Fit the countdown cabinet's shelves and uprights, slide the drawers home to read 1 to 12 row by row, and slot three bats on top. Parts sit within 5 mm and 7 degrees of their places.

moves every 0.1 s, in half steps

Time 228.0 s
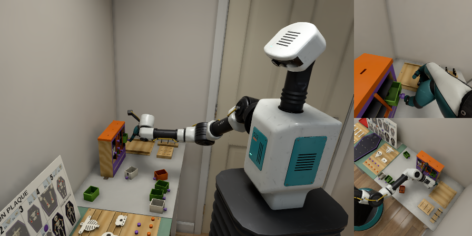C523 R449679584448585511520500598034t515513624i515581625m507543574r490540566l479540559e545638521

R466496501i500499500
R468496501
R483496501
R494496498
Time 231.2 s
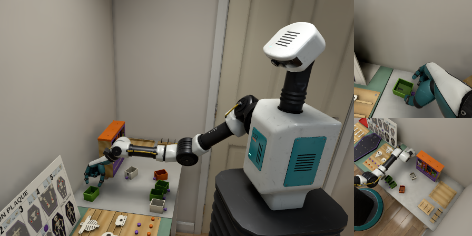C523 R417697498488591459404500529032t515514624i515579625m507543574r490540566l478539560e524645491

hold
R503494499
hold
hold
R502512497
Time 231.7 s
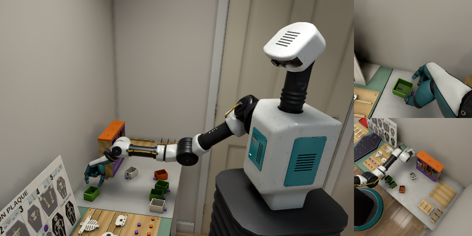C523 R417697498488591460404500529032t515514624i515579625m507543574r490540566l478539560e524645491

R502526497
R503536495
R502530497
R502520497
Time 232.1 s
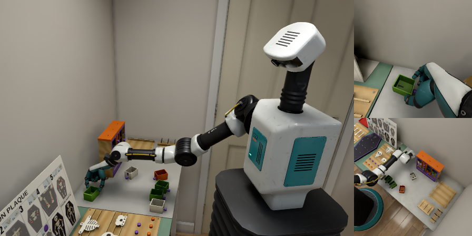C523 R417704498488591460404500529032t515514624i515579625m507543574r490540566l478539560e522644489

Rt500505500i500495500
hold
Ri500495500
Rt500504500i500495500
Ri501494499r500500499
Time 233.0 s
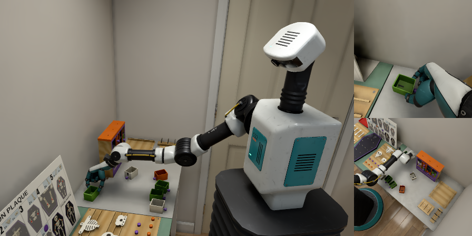C523 R417703498488591460404500529024t515519624i515573625m507543571r490540563l479540557e522644489

R511424502501504498500m500500497
R521418502499508494500m500500497r500500497l500500498
R531428504498512492500t501516497m500500497r500500497l500500498
R539452507498514489500
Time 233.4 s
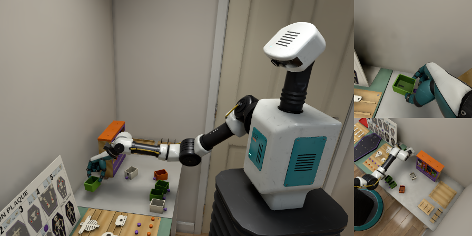C523 R419689498488591460406503534024t515519624i514573625m507543567r490540560l479540554e528647493

R541472510499516487500m500500497r500501497l500501498
R539478509499518487500
R548474518499530487500
R562466529501542484500m500501498r500501499l500501498
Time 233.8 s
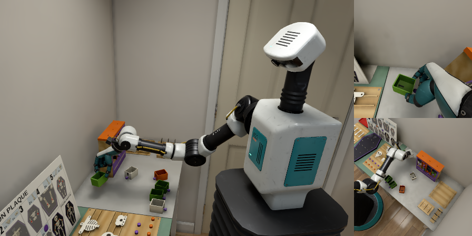C523 R427684501490592461412511547024t515519624i514573625m507543564r490541557l478541552e534649497

R569460544504556483500
R567456551504564486500
R560454559505570489500m500501499r500501499
R553456561507570493500
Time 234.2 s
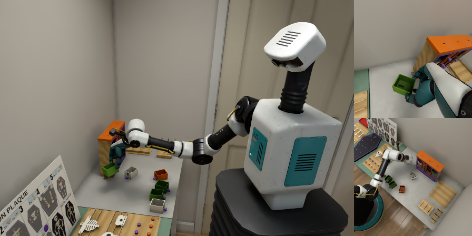C523 R440677511484594469440516579024t515519624i514573625m507544563r490542557l478541551e541651503

R547458563508570498500
R546458561512570503500
R545458559513570509500
R543462555516568513500
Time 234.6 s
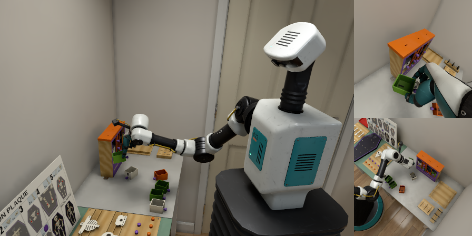C523 R448669525471595486483509598024t515519624i514573625m507545562r490542556l478541551e543650506

R537464553515566517500
R525468550516560520500
R499476538512544515500
R477486521507524507500
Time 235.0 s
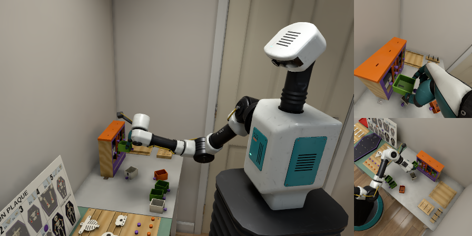C523 R452663535458590508521501598024t515519624i514573625m507545562r490542556l478541551e542650504

R476492508503510502500
hold
R500496500
hold
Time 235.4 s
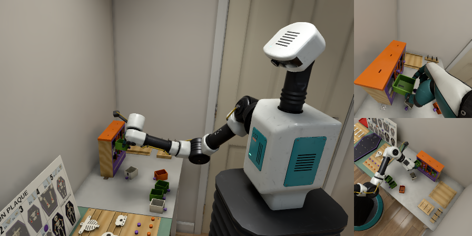C523 R449663537458590511526500597024t515519624i514573625m507545562r490542556l478541551e538650501

hold
R498496499501500503500
R493494500
R490494501501500503500
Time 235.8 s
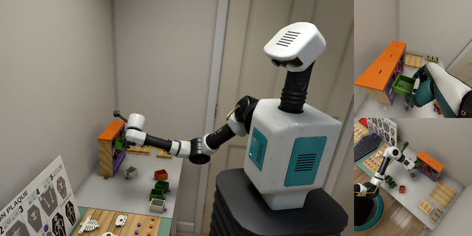C523 R448662537457590512526500597024t515519624i514573625m507545562r490542556l478541551e537649501

R489494498
R492498494
R494498494
R496496495500496500500
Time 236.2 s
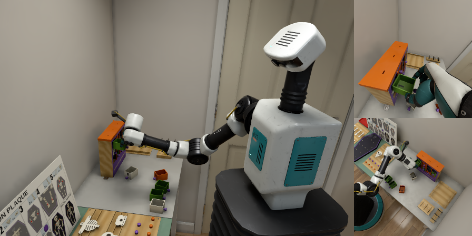C523 R446662537457589512526500597024t515519624i514573625m507545562r490542556l478541551e536649500

R498494499500492500500
R499494504500486500500
R500496507499484502500
R497496508499484502500
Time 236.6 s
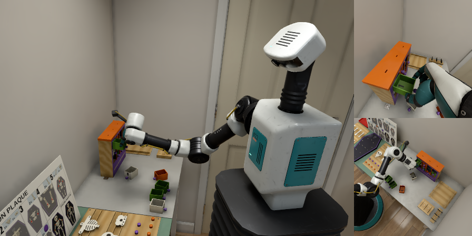C523 R445662537456589508518500598024t515519624i514573625m507545562r490542556l478541551e537649503

R494496508500486500500
R492496504
R491496503
R486496500
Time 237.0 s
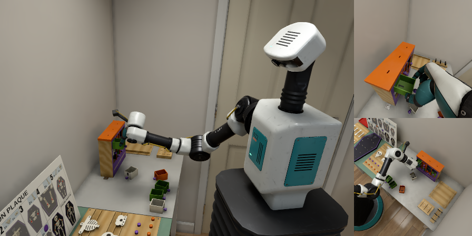C523 R444662539455589505512500599024t515519624i514573625m507545562r490542556l478541551e538648505

R480496501
R476498501
R476498501t500516497r499501500
R478496500
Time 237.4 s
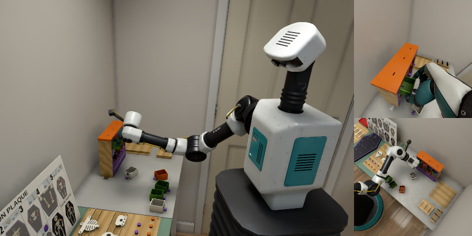C523 R439663539456589505512500599024t515519624i514573625m507545562r490542556l478541551e533647502

R483494501
hold
R498496499
hold
hold
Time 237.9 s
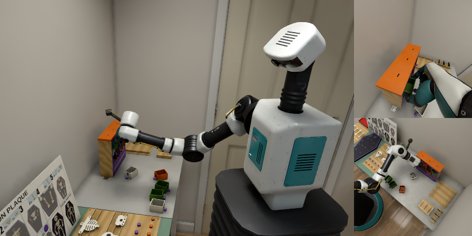C523 R436662539455589505512500599024t514519624i514573625m507545562r489543556l478541551e531646500

hold
Rt500508499i501492499
Rt501500500i500499500
Rt500498500i500502500
Rt500496500i500504500
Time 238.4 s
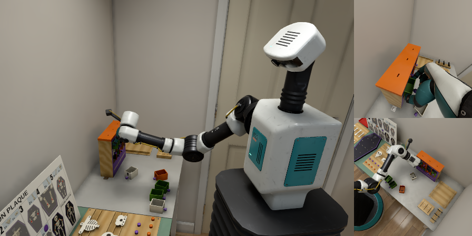C523 R436662539455589505512500599028t514517624i514575626m507545562r489543556l478541551e531646500

Rt500494500i500507500m500499503r500499502l500499501
Rm500499506r500498504l501498505
Rt501498500i501503500r500499503l500499504
Rm500500506r500499506
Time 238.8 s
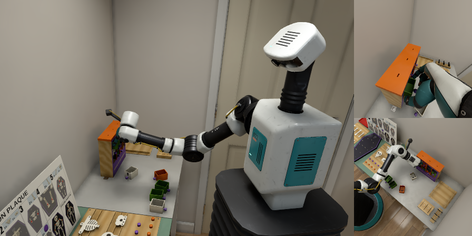C523 R436662539455589505512500599035t515513624i515581626m507544568r490541560l478540555e531646500

R511500498m500500506l501499505
R526504498499502497500m500500505r500499505l501499504
R540510500501506496500l501499504
R547512509501508496500m500500502r500500502
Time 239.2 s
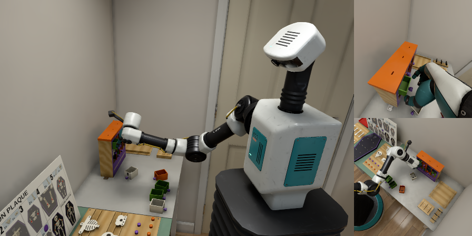C523 R441664540457590506514500599034t515513624i515581626m507544573r490540565l479539559e534647502

R541516522499510497500
R526516537498510499500
R505510537500508500500
R483504522
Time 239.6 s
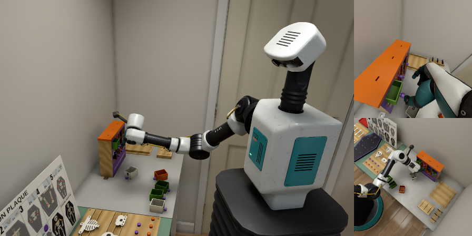C523 R445668546458590508520500598034t515513624i515581626m507544574r490541566l479539560e538647506

R470498509
R467496502
R476496501
R488496499500500500500
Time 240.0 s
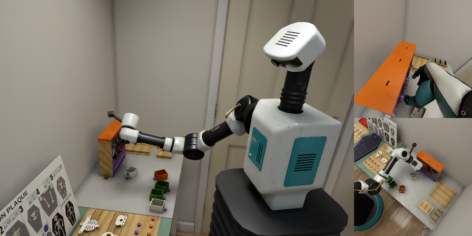C523 R439668547458591508520500598034t515513624i515581626m507544574r490541566l479539560e531645503

hold
hold
hold
hold
R502496497
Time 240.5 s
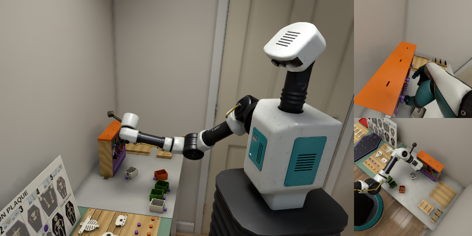C523 R439668547458591508520500598034t514513624i515581626m507544574r490541566l479539560e531645502

R513496494
R536498493t501500500
R563504481t501503500i500497500
R582518463503500499500t500508499i500492499m500500498r500500498l500501499
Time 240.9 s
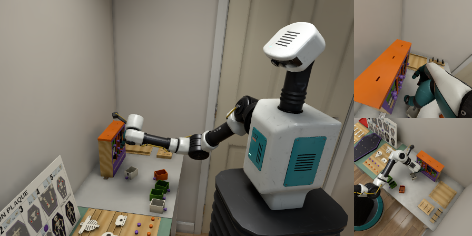C523 R447669545458590509520500598032t515514624i515579626m507544574r490541566l479539560e537647506

R592530448504500501500t500504500i500496500m500500499r501500500l500501500
R593540439505500503500t500498500i500502500m499500500
R594544435m500500501r500500501l500500501
R592546434502502504500t500497500m500500501
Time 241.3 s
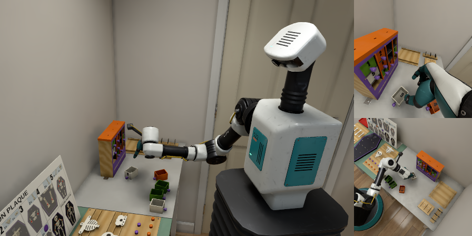C523 R465677534457589511520497598032t515515624i515579625m506544574r490541566l478539560e556654508

R591544435501504506500
R591546435499506504500
R591544435498506506500
R589546434498508506500
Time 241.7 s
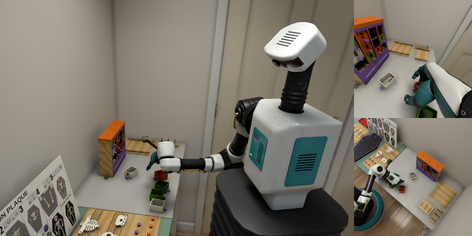C523 R483686522453587513524498597032t515515624i515579625m506544574r490541566l478539560e575660502

R589546434500512507500
R588544436500514507500
R575538444500512507500
R559528458499510504500
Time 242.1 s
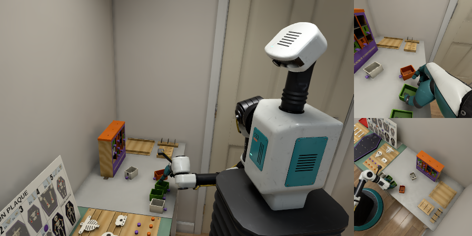C523 R499694511450585517532500595032t515515624i515579625m506544574r490541566l478539560e592665486

R534518474501506503500
R515508488
hold
hold
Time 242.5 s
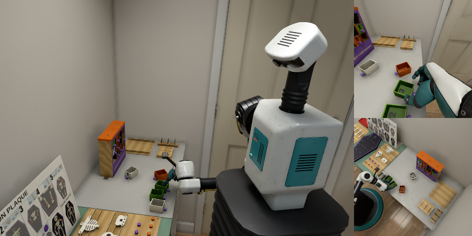C523 R502696509450585518534500594032t515515624i515579625m506544574r490541566l478539560e597665481

hold
R498496496
hold
R498506496
R497522498
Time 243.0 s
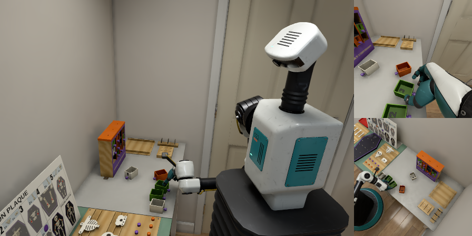C523 R502696509450585518534500594032t515515624i515579625m506544574r490541566l478539560e596665481

R497536498
R497538498
R499530497
R499514497
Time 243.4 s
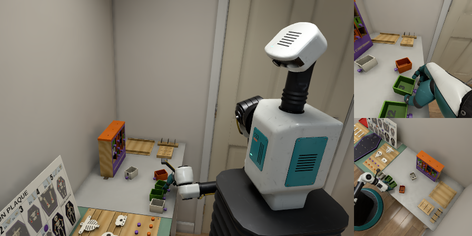C523 R502704509450585518534500594032t515515624i515579625m506544574r490541566l478539560e597665480

hold
hold
Rt500506500i500495500
hold
Ri500495500
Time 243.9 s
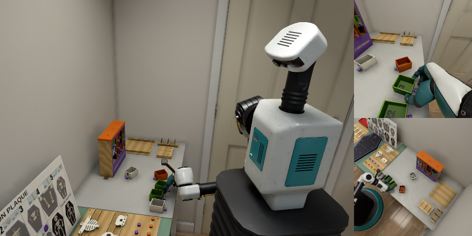C523 R502704509450585518534500594027t515518624i515576626m506544574r490541566l478539560e597665479

Rt500499500i500499500
Rt500505499i500493499m500500499r500500499l501500499
Rt500511498i501488498m500500497r500500497l501500497
R498494499t501517497i502484497
R498474499m500500497r500500497
R498448499t502516497i502484497m500500497r500500497l501500498
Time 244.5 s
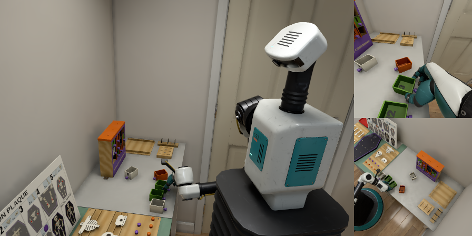C523 R502703509450585518534500594024t515520624i516574625m506544571r490540563l479539557e597665480

R492426504t501516497m500500497l501500498
R482416517500498500500m500500497r500500497l501500498
R459424540500494500500m500500497r500500497l500500498
R438440565498490499500
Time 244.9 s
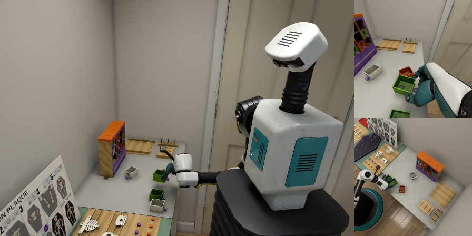C523 R498688513450585517532500595024t515520624i516573625m506544567r490540560l479540555e592664488

R425452580498490499500t502516497m500500497r500501497l500500498
R423456583500492500500
R423456583503494499500m500500497l500501498
R426456583
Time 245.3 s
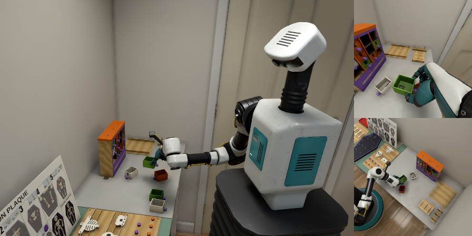C523 R483680529449585514527500596024t515520624i516573625m506544564r490541557l479540552e578653513

R428452584501498498500m500501498r499501499
R430450583501498498500
R434448586502498501500r500502499l500501499
R437448585
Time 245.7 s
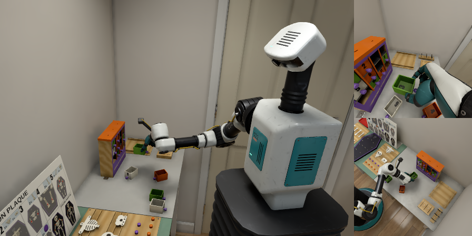C523 R469671546449585513525500597024t515520624i516573625m506545563r490542556l478541551e566640527

R436450582502500504500
R436454571499500504500
R439468548
R449482526501500503500
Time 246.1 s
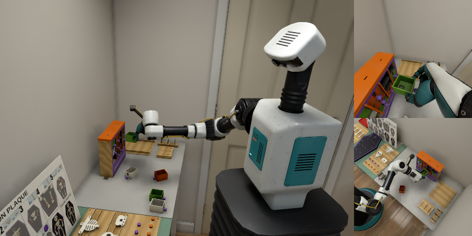C523 R456663561448584513525501597024t515520624i516574625m506545562r490543556l478541551e555635528

R468496505
hold
R501498496
hold
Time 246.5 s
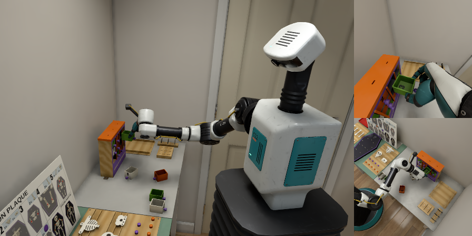C523 R452663562447584513525501597024t515520624i516573625m506545562r490543556l478541551e551638524

hold
R497496498502502501500
R489496498
R488496497
